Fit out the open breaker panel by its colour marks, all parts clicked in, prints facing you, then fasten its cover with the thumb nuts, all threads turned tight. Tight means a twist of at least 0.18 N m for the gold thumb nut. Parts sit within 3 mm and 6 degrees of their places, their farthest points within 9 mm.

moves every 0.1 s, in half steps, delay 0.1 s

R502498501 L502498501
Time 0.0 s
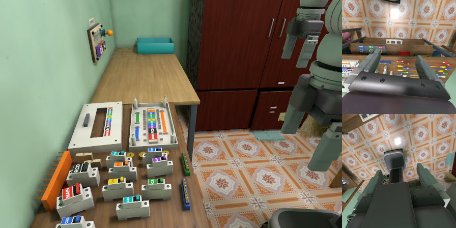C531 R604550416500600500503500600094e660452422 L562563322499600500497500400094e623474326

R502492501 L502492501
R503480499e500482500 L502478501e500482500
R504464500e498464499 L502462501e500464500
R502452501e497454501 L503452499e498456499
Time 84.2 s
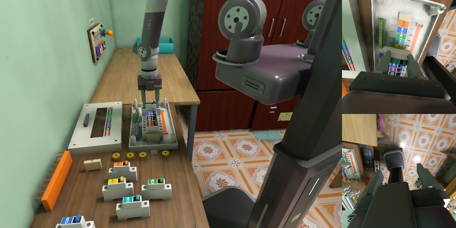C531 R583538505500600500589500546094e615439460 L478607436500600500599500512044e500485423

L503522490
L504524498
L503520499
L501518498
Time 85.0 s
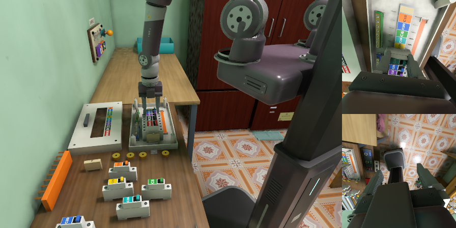C531 R584538504500600500589500546094e615439460 L479612435500600500599500512044e498489423

L500508500
L500500500
L500494500
L500492500
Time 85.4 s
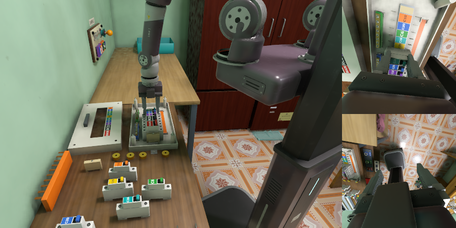C531 R583538505500600500589500546094e615440460 L479612435500600500599500512044e498489423

hold
hold
L500494500500500500514
hold
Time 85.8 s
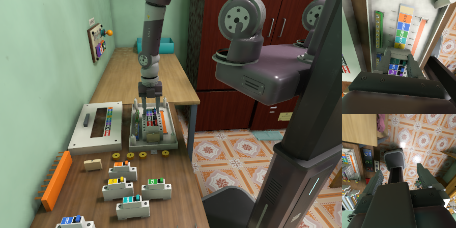C531 R583538505500600500589500546094e616439460 L478611435500600501599500512055e498489423

hold
hold
L503494499
L503478499
L502458497
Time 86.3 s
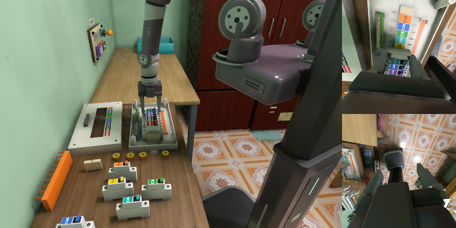C531 R583538505500600500589500546094e615439460 L478610435500600500599500512058e499487423

L500440484
L496432467500500500510
L493448440
L488472417498498499500
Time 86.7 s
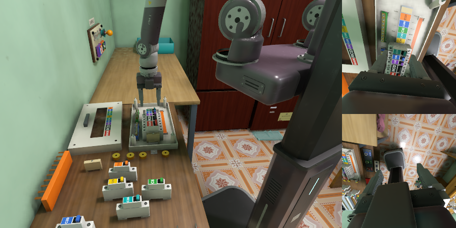C531 R583538505500600500589500546094e615439460 L477598430500600501599500512068e502476416

Re500498500 L487492402e494494439
L486502397
L487506395
L488508394498498499500
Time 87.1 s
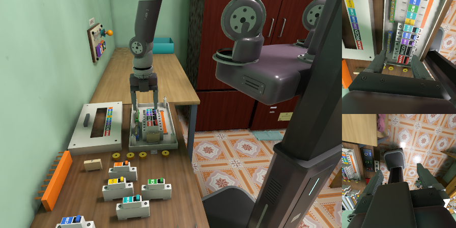C531 R583538505500600500589500546094e615439460 L474596410500600501599500513068e500475402

L487508395
L487508395
L487508395
L487508395499498502500
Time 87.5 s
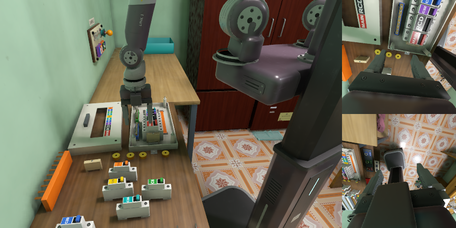C531 R583538505500600500589500546094e615439460 L471598388501600501599499514068e497477388

L485508394
L485508394
L485508394
L487508395498498499500
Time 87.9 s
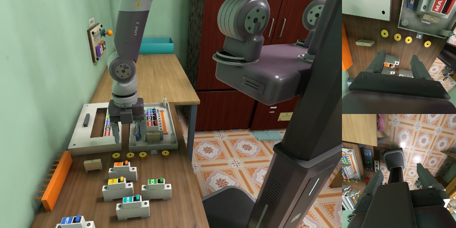C531 R583538505500600500589500546094e615439460 L467600365500600501599500515068e496481374

L486508400
L487508407
L490506425
L495504449
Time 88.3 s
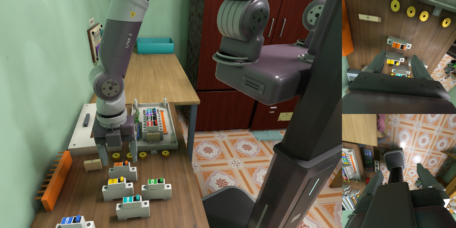C531 R583538505500600500589500546094e615439460 L464602345501600501599499516068e496486363

L499500474
L501498491
hold
hold
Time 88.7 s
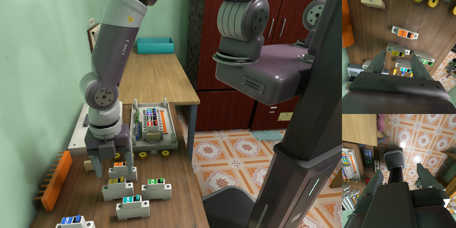C531 R583538505500600500589500546094e615439460 L463602340501600500599499516068e496487361

hold
hold
L502510501
L502524501
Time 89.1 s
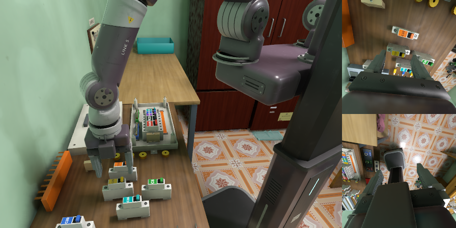C531 R583538505500600500589500546094e615439460 L463603340501600500599499516068e496488361

L502536501
L502540501
L502534501
L502524501
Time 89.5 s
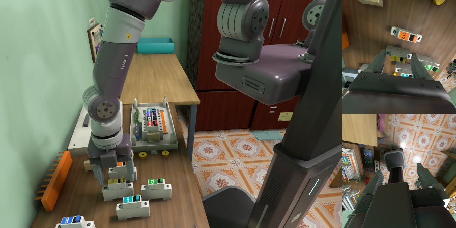C531 R583538505500600500589500546094e615439460 L463611340501600500599499516068e493495360

L502512501
hold
hold
L503498499499498502460
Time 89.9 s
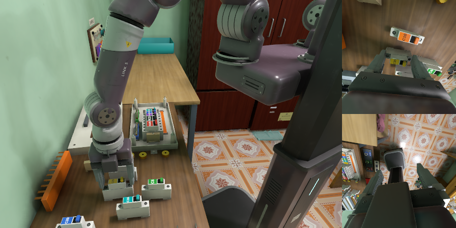C531 R583538505500600500589500546094e615439460 L463613340501600500599499516068e493496360

L503498499500498500460
L502498501500500500460
L502498501500500500490
L502498501500500500490
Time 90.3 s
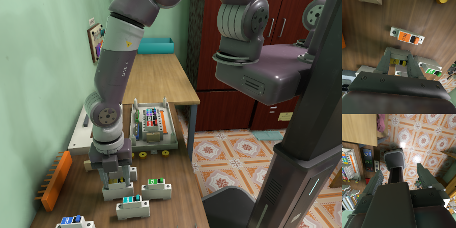C531 R583538505500600500589500546094e615439460 L463613340501600500599499517044e493496360

L500498500500500500490
hold
hold
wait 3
L502476501
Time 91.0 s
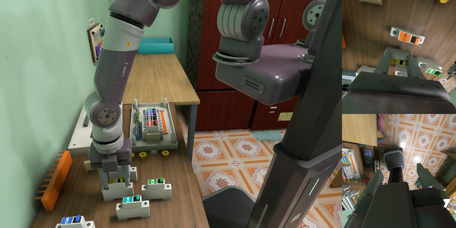C531 R583538505500600500589500546094e615439460 L463613340501600500599499517044e493496360

L502450504
L505424515
L507408532
L510410554
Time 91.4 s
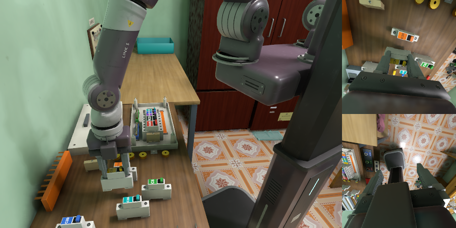C531 R583538505500600500589500546094e615439460 L464599343500600500599500516044e497484364

L513426577501502498500e528436555
L515450594e522452561
L515468606e517466563
L517482611
